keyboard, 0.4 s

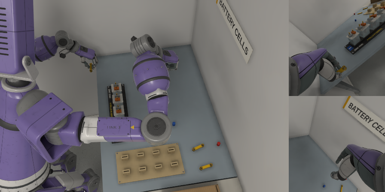R 58 841 726, 0 100 1, 90 0 43, 19, tips 16 23 125, 15 70 125, 6 43 74, -10 40 66. L -338 1095 987, 0 100 0, -100 0 -3, 7, tips 16 -34 124, 23 -57 125, 7 -55 125, -10 -43 56. Base. Camera 1179, -3 82 58, 100 4 0

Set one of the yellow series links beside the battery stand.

R> x1 L> d5 s9 q1 x7
